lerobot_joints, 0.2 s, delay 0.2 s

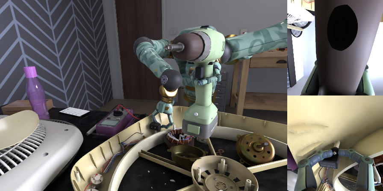R joints 107 -14 -118 71 97 -72 -28, 419 120 33, 18 -15 -97, -35 91 -21, 8, tips 0 -9 84, 0 10 85. L joints 151 71 -147 127 -160 61 -172, 488 309 235, 92 27 -27, -28 96 -1, 0, tips 0 7 91, 0 4 95. Torso joints 257. Camera 787 506 323, -59 -75 -31, -77 63 -5
{"right_j1.pos": 107.2, "right_j2.pos": -14.2, "right_j3.pos": -117.6, "right_j4.pos": 70.7, "right_j5.pos": 96.6, "right_j6.pos": -72.2, "right_j7.pos": -28.5, "right_grip.pos": 9, "right_thumb_x.pos": 0.0, "right_thumb_y.pos": -9.0, "right_thumb_z.pos": 84.1, "right_index_x.pos": 0.0, "right_index_y.pos": 9.8, "right_index_z.pos": 84.5, "left_j1.pos": 151.1, "left_j2.pos": 70.6, "left_j3.pos": -146.9, "left_j4.pos": 126.6, "left_j5.pos": -160.4, "left_j6.pos": 60.8, "left_j7.pos": -172.4, "left_grip.pos": 0, "left_thumb_x.pos": 0.0, "left_thumb_y.pos": 6.7, "left_thumb_z.pos": 90.5, "left_index_x.pos": 0.0, "left_index_y.pos": 4.2, "left_index_z.pos": 94.7, "t1.pos": 257.4}

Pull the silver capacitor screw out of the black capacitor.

{"right_j1.pos": 107.2, "right_j2.pos": -14.0, "right_j3.pos": -117.6, "right_j4.pos": 71.0, "right_j5.pos": 96.5, "right_j6.pos": -71.9, "right_j7.pos": -28.5, "right_grip.pos": 3, "right_thumb_x.pos": 0.0, "right_thumb_y.pos": -7.6, "right_thumb_z.pos": 82.9, "right_index_x.pos": 0.0, "right_index_y.pos": 4.5, "right_index_z.pos": 82.0, "left_j1.pos": 151.7, "left_j2.pos": 70.6, "left_j3.pos": -146.9, "left_j4.pos": 126.6, "left_j5.pos": -159.3, "left_j6.pos": 60.8, "left_j7.pos": -173.2, "left_grip.pos": 0, "left_thumb_x.pos": 0.0, "left_thumb_y.pos": -15.3, "left_thumb_z.pos": 72.3, "left_index_x.pos": 0.0, "left_index_y.pos": 37.6, "left_index_z.pos": 47.2, "t1.pos": 257.8}
